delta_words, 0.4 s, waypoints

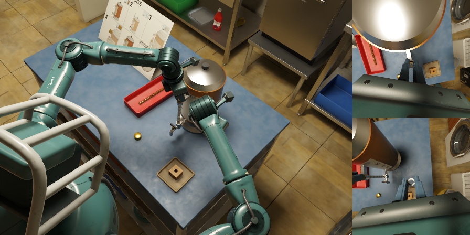R 148 843 559, 26 90 34, 79 0 -61, 17. L 46 866 701, 23 97 10, 33 2 -94, 11. Base. Camera 1120, 3 82 58, 100 -3 0

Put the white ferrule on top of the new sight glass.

R right 0 close 6 L away 1 open 13
